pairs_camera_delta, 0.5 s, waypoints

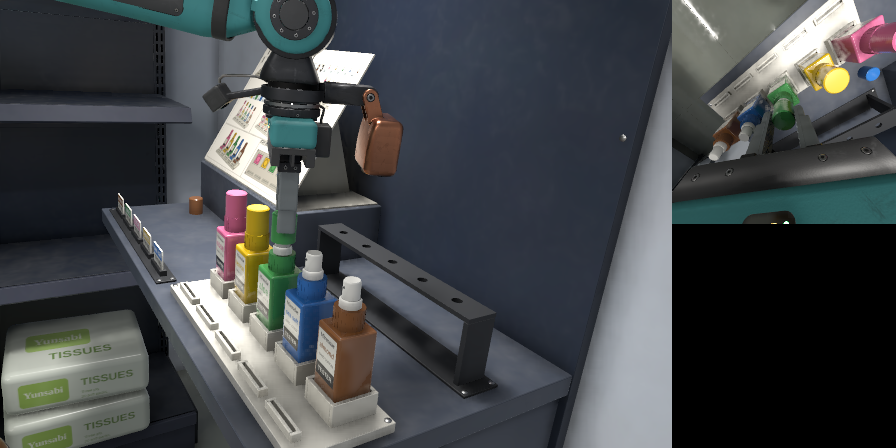R -60 -8 636, -9 95 31, -15 -32 94, 29. Camera 1165, 9 -95 -31

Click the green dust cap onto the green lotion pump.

position x=-2 y=+19 z=+6 rotation rx=+0.3 ry=-0.5 rz=-0.1 grip=-29
